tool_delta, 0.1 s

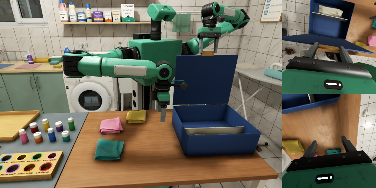R 92 384 672, 0 100 0, 6 0 -100, 80. L 368 138 929, 1 97 -23, -100 0 -5, 70. Base. Camera 1391, 0 39 92, 100 0 0

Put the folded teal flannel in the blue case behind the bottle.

R448499508500500500500 L500501499500500500495 B500500500
